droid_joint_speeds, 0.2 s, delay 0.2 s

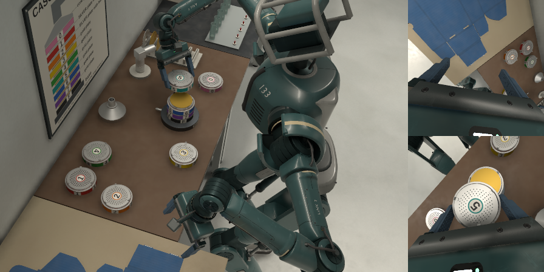R joints 107 64 -117 106 -56 79 -97, 367 -247 896, -32 38 -87, 76 65 0, 97. L joints 121 105 -95 123 -86 94 -132, 335 447 1014, 36 -8 -93, 45 -86 25, 110. Torso joints 335. Base. Camera 344 1127 2141, -4 -67 -74, -100 -3 9

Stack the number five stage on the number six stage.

[-0.09, -0.22, 0.07, 0.20, -0.03, -0.26, 0.34, 0.20, 0.00, 0.00, 0.00, 0.00, 0.00, 0.00, 0.00, 0.00, 0.000, 0.000, 0.000, 0.00]
